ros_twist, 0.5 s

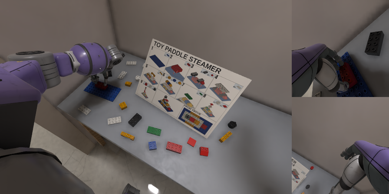R 494 -192 600, 0 0 -100, 100 0 0, 96, tips 15 -12 123, 21 106 124, 4 106 125, -13 107 122. L 432 502 45, -23 -3 -97, 11 -99 0, 43, tips 15 -20 124, 24 -80 126, 6 -74 126, -10 -40 66. Base. Head 30 55. Camera 127 36 613, 50 29 -82, 50 -87 0

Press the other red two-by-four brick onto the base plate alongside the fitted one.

right_twist: {linear: {x: 0.000, y: 0.000, z: 0.000}, angular: {x: 0.00, y: 0.00, z: 0.00}}
right_gripper: {position: 0.096}
right_thumb: {thumb_x: 0.000, thumb_y: 0.000, thumb_z: 0.000}
right_index: {index_x: 0.000, index_y: 0.000, index_z: 0.000}
right_middle: {middle_x: 0.000, middle_y: 0.000, middle_z: 0.000}
right_ring: {ring_x: 0.000, ring_y: 0.000, ring_z: 0.000}
left_twist: {linear: {x: -0.004, y: -0.022, z: 0.045}, angular: {x: -0.01, y: -0.01, z: -0.14}}
left_gripper: {position: 0.081}
left_thumb: {thumb_x: 0.000, thumb_y: 0.041, thumb_z: 0.000}
left_index: {index_x: -0.001, index_y: -0.038, index_z: -0.001}
left_middle: {middle_x: 0.000, middle_y: -0.042, middle_z: -0.001}
left_ring: {ring_x: 0.000, ring_y: 0.000, ring_z: 0.000}
cmd_vel: {linear: {x: 0.000, y: 0.000}, angular: {z: 0.000}}
head: {pan: 0.00, tilt: 0.00}
